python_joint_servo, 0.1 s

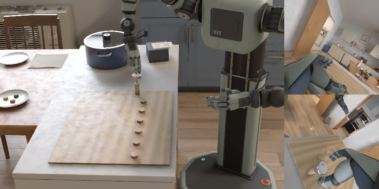R joints 136 29 -65 132 -64 -14 -104, 273 -370 945, 0 -1 -100, 69 73 -1, 60, tips 13 3 104, 20 76 105, 6 76 106, -8 34 55. L joints 116 38 1 103 -69 -11 2, 489 135 1052, -17 -98 -14, -99 17 0, 71, tips 13 2 104, 17 -81 106, 3 -81 106, -11 -82 102. Torso joints 772. Base. Camera 1677 671 1792, -71 -51 -49, -56 82 -5
right.servo_j([2.381, 0.504, -1.135, 2.306, -1.120, -0.244, -1.820])
right.gripper.move(0.060)
right.move_thumb(0.013, 0.003, 0.104)
right.move_index(0.020, 0.076, 0.105)
right.move_middle(0.006, 0.076, 0.106)
right.move_ring(-0.008, 0.034, 0.055)
left.servo_j([2.019, 0.666, 0.010, 1.789, -1.203, -0.186, 0.031])
left.gripper.move(0.071)
left.move_thumb(0.013, 0.002, 0.104)
left.move_index(0.017, -0.081, 0.106)
left.move_middle(0.003, -0.081, 0.106)
left.move_ring(-0.011, -0.082, 0.102)
torso.move(0.772)
base.move(0.000, 0.000, 0.000)

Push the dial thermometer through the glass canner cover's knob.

right.servo_j([2.363, 0.503, -1.097, 2.295, -1.112, -0.242, -1.818])
right.move_thumb(0.012, 0.002, 0.104)
left.servo_j([2.020, 0.666, 0.009, 1.791, -1.204, -0.186, 0.030])
left.move_thumb(0.013, 0.003, 0.104)
left.move_middle(0.003, -0.082, 0.105)
